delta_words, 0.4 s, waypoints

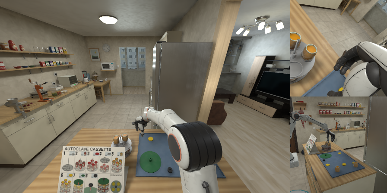R -43 605 678, 0 100 1, -40 -1 91, 59, tips 21 26 176, 34 106 178, 9 107 178, -14 57 94, -30 55 84. Base. Camera 819, 0 37 93, 100 0 0

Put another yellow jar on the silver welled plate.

R right 141 down 24 near 36 tipaway 0 close 1t500500500m500500500r500500500l500500499 B500500500
